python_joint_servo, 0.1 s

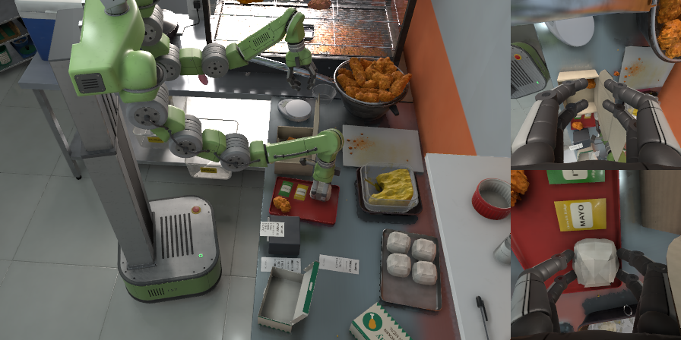R joints 3 32 14 53 137 123 72, 623 -230 31, 0 0 -100, 47 88 0, 61, tips 18 -39 146, 18 39 146, -18 39 146, -18 -38 146. L joints -4 16 60 48 133 146 -65, 621 112 238, 19 -20 -96, 94 -25 24, 23, tips 18 19 146, 18 -19 147, -18 -19 146, -18 19 147. Torso joints 661. Base. Camera 225 -1218 1391, 10 63 -77, 99 -16 -1
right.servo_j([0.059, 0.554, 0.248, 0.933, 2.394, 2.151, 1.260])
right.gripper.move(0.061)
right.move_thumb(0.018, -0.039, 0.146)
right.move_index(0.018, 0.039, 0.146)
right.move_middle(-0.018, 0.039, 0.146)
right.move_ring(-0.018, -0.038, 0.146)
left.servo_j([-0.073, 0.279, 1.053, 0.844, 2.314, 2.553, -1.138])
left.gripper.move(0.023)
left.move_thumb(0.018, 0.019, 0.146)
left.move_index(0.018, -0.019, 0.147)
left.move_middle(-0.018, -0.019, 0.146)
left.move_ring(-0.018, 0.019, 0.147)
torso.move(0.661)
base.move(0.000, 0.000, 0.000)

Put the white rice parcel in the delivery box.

right.servo_j([0.059, 0.544, 0.291, 0.946, 2.350, 2.222, 1.216])
right.gripper.move(0.046)
right.move_thumb(0.018, -0.035, 0.146)
right.move_index(0.018, 0.035, 0.146)
right.move_middle(-0.018, 0.034, 0.146)
right.move_ring(-0.018, -0.034, 0.146)
left.servo_j([-0.073, 0.277, 1.054, 0.845, 2.314, 2.554, -1.138])
left.move_index(0.018, -0.020, 0.146)
left.move_middle(-0.018, -0.020, 0.146)
left.move_ring(-0.018, 0.019, 0.146)
